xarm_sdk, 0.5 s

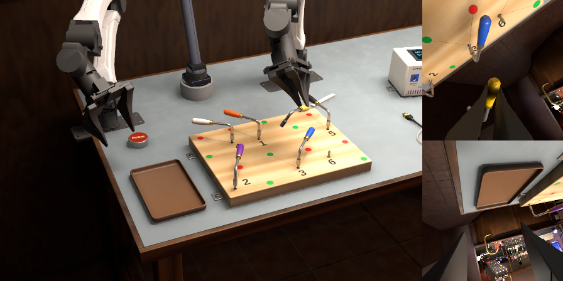R 296 -332 116, 75 29 -60, -29 95 10, 75. L 445 84 173, 72 -13 -69, 59 64 50, 14. Camera 1459 -621 877, -76 35 -55, 42 91 -1
right.set_servo_cartesian([295.5, -332.5, 116.1, 170.7, 52.6, -170.3])
right.set_gripper_position(850)
left.set_servo_cartesian([444.7, 84.3, 173.4, 144.0, 31.9, 116.1])
left.set_gripper_position(161)

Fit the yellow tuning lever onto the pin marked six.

left.set_servo_cartesian([443.0, 190.6, 159.6, 128.3, 11.7, 107.6])
left.set_gripper_position(48)
